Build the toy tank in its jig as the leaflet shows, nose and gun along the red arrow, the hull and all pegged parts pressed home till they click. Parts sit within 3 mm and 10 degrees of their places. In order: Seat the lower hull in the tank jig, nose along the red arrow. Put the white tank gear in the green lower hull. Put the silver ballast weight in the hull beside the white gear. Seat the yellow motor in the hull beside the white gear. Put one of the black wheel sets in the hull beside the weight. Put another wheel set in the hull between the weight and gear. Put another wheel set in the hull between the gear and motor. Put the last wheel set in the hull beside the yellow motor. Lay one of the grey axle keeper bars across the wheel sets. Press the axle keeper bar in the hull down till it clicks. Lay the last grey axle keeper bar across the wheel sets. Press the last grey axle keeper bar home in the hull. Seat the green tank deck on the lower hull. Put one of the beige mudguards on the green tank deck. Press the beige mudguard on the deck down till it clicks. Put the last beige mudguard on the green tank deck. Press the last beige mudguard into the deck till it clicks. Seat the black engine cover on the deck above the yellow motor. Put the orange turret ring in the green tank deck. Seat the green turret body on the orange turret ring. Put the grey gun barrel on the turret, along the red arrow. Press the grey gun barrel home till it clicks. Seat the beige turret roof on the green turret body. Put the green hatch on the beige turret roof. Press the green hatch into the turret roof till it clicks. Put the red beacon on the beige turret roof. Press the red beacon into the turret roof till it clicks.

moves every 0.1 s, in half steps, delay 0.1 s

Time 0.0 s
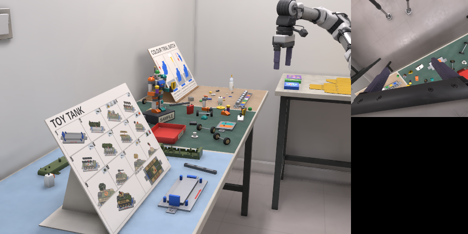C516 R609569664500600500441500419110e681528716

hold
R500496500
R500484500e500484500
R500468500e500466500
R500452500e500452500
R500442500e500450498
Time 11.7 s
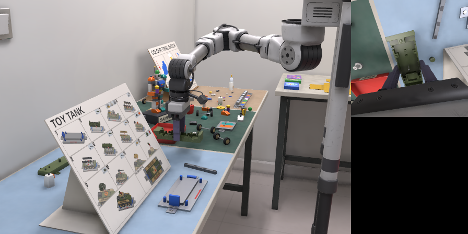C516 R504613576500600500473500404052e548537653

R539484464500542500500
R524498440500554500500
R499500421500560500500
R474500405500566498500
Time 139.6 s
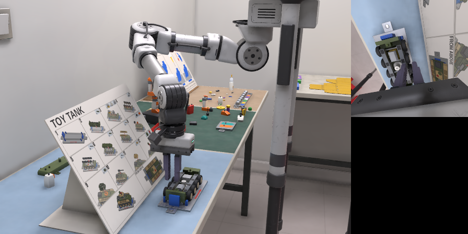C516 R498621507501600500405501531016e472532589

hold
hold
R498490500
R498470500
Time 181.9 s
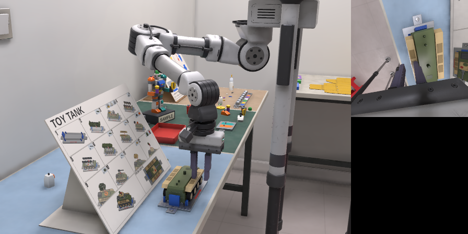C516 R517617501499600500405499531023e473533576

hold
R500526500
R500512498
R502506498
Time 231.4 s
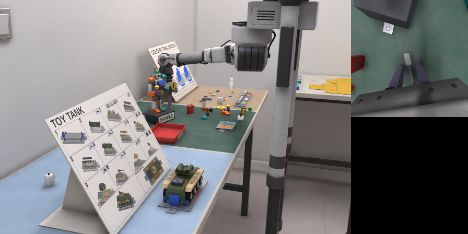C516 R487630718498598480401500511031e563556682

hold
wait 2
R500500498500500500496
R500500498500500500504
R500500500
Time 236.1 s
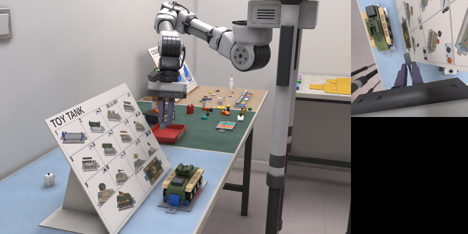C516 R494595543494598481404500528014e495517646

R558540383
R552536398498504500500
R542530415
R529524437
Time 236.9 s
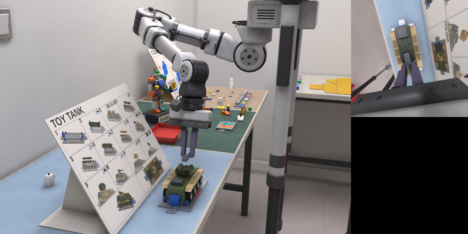C516 R509607514494598480405500530014e475521604

hold
R500500500
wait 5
R502504502
R505510503498502500500
R505510503
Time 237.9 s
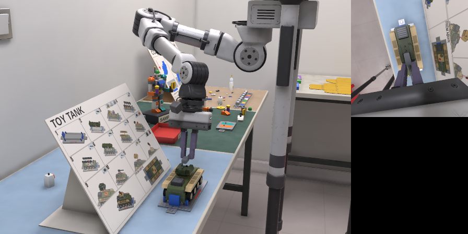C516 R509608514494598480405500530014e475522603

R502508502
R500508500
R500512500
R498510500
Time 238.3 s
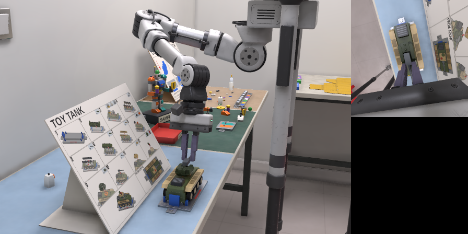C516 R509610514494598479405500531014e475523603

R500508500
R500506500
R500508500
hold
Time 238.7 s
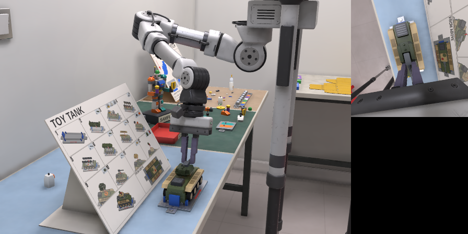C516 R509611514494598479405500531014e475524603

hold
hold
R500500500500500500510
R500500500500500500506
hold
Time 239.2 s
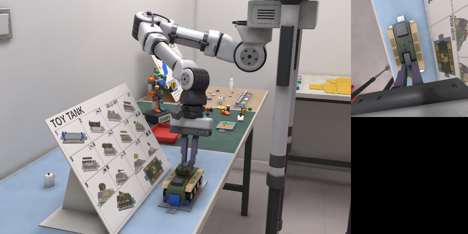C516 R510612514494598479405500530014e474524603

hold
R500498500
R500488500
R500478500
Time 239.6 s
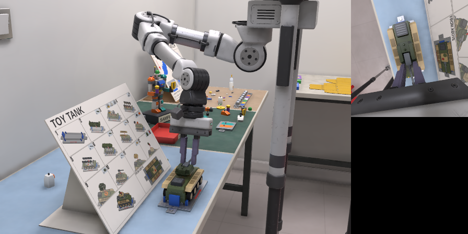C516 R509612514494598479405500531020e474524603

R501480496506500499500
R505490489510500497500
R506498483515500494500
R507500481519500493500
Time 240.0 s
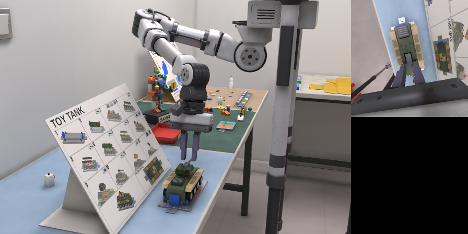C516 R510609513495599484405500531020e475522601

R509498478521500493500
R509500480521500493500
R506506487516500496500
R503514493508500497500
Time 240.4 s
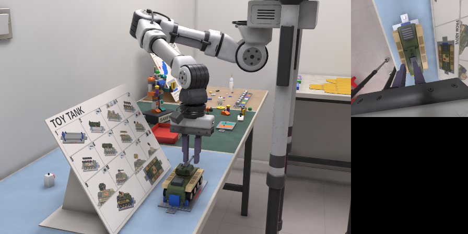C516 R511609509499600498405500531020e474522590

R500518498
R500522498500500500500
R498526498
R498532498
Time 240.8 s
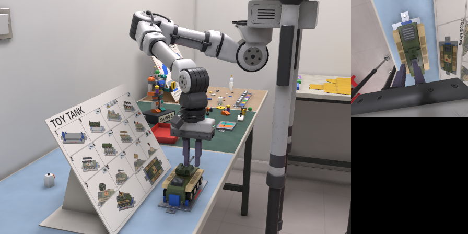C516 R512611509499600500405500531020e474523587

R498532498
R498530498
R498518498
R498508498
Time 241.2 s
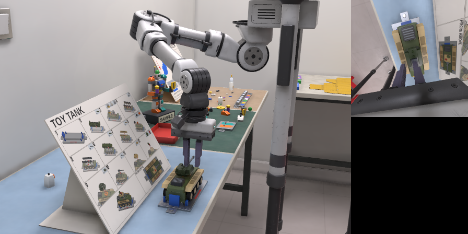C516 R512611509498600500405498531020e474523586

R498504498
hold
hold
R498488498
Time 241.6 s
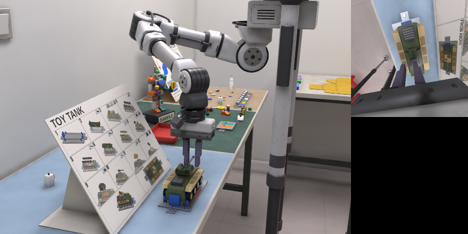C516 R512611509500600500405499531020e474523586

R498468500500498498526
R494444515500496500500
R489432534500492500500
R473440567498482500500
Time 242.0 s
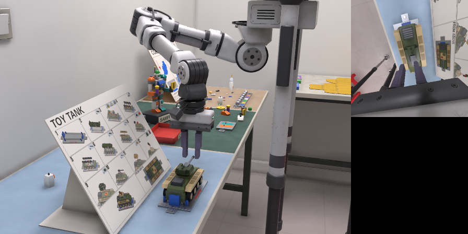C516 R511603510500600500404500529031e475520589

R461458595500474500500
R452472616500468500500
R451478624502466500500
R450480627502466500500
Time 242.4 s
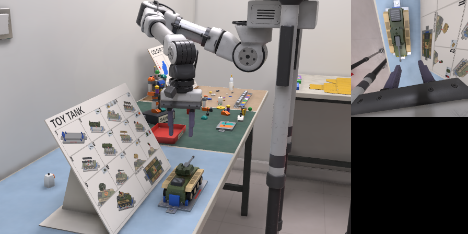C516 R503595529500600499401500511046e478516611

R448480627502466500500
R448480627500466500500
R448480627500466500500
R443484625502464500500
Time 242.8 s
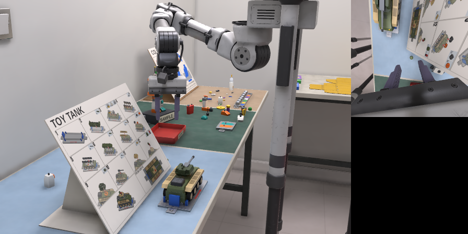C516 R493590554500600499401500488046e491517641

R435488621502464500500
R419498609502462500500
R407508596502462500500
R395520582502462500500
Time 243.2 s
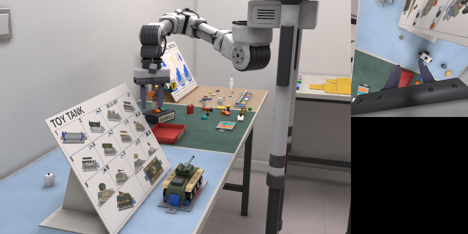C516 R478588577500600500407500464046e508523661

R384528567500464502500
R377536556500466502500
R374538549500466502500
R373540545502466502500
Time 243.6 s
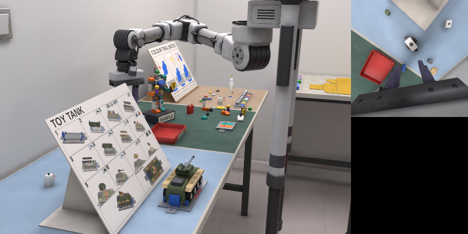C516 R456594590500600499418500442046e509530664

R373540545500466502500
R375540544500466502500
R381542541500468502500
R404550532502474502500
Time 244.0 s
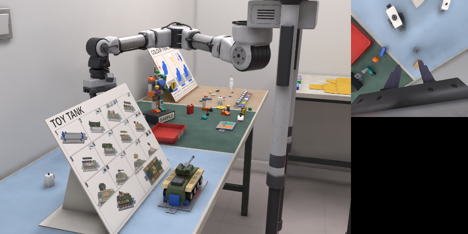C516 R431602599501600499434500425046e502537659

R428558522500480502500
R457558512500488502500
R476550503500494502500
R490534499
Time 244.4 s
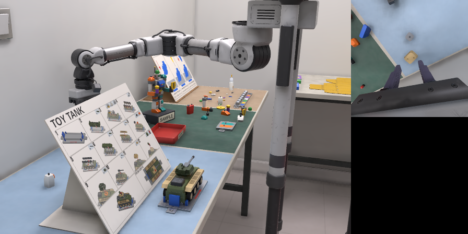C516 R419613604501600499443500418046e495543653

R495520497
R500508498
R500504498
hold
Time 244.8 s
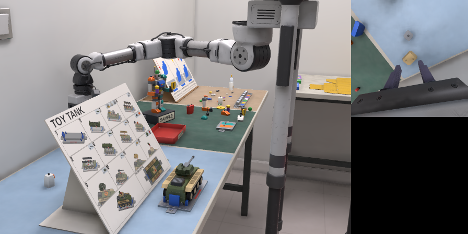C516 R418616604500600500444500417046e494546652

hold
hold
R500500500500514500500
R500500500502530502500
R502500500503556504500
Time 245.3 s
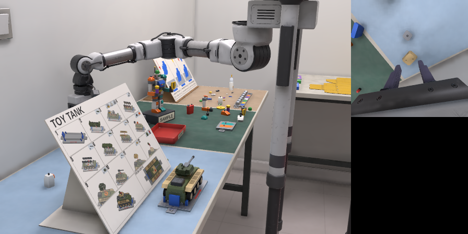C516 R418617604500600500439500421046e494546652

R502500500503576506500
R502500500501596506500
R500500498499606508500
R502500498499610508500e505504507
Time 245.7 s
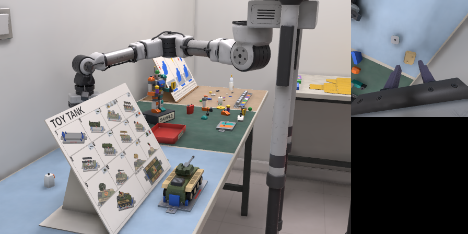C516 R418617604497600502407498464046e494545653

R502500498497612510500
R502500498495612511500
R500500500495612511500
R502500500495612511500
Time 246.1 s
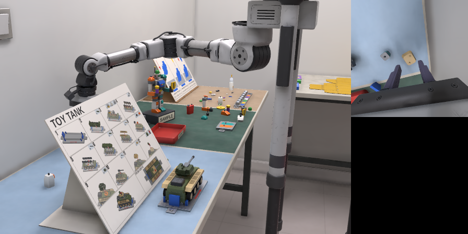C516 R418617603492600505408491539046e495545654

R502502500494612513500
R502502500492610513500
R502500500490610514500
R502500498490610516500
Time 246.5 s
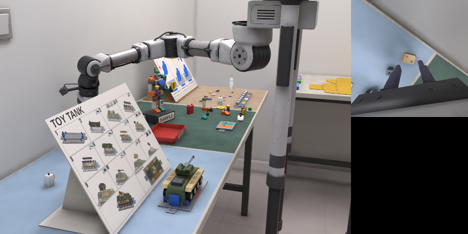C516 R419617603488599508461488591046e496545654

R502500498490606516500e502522502
R502500500490592514500
R502500500490578512500
R500502500493558509500
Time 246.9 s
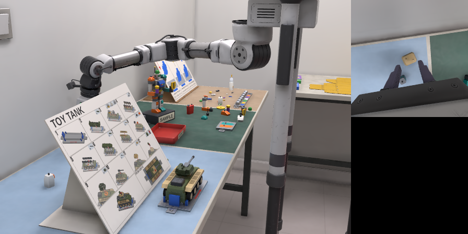C516 R419616603484598510528495596046e497549655

R500500500495542507500
R500500498497526505500
R500500500498516502500
hold
